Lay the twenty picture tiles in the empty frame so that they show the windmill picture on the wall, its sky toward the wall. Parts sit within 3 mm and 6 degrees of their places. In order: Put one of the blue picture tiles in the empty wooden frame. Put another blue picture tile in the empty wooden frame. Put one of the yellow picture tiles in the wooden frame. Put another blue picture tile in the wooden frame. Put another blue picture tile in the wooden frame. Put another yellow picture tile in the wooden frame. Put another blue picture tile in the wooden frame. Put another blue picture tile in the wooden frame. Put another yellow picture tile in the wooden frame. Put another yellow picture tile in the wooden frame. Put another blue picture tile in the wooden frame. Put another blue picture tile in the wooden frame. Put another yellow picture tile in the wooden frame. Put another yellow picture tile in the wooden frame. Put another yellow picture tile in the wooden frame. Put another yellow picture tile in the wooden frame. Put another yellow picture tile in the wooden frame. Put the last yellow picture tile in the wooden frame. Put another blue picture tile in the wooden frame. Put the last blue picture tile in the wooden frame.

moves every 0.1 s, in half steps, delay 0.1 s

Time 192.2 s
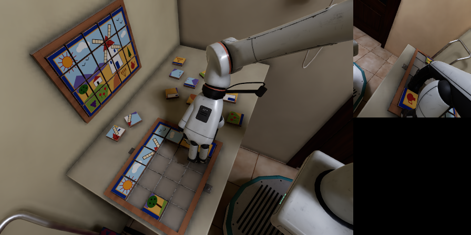C552 R514640327505600507447508415060t521526677i534607678m509607677r486559585l469556579e595522300

R502468520489500507500r500500503l501500502
R499480536491498505500r500500503l500500502
R494488560493496502500r500500503l500500503
R492492579497494500500r500500503
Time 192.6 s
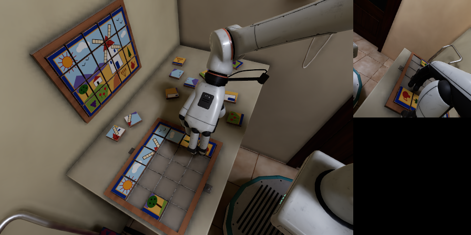C552 R514634332500600500448500415066t521523677i534611678m510611678r486558589l469556582e596522302

R488496596501494498500r500500503l501500502
R487500603501492498500
R489500605501492498500r500499502
R489500608501492498500
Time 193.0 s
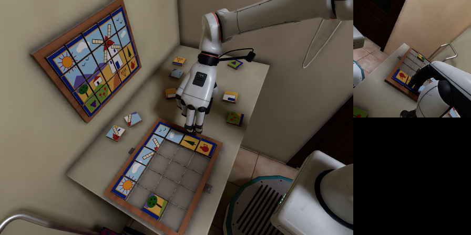C552 R512633353500600499453499412067t521523677i534611678m510611678r486558592l470556584e587527314

R487500606503492500500
R486504605503492500500
R488514589503494500500
R493524572503496500500
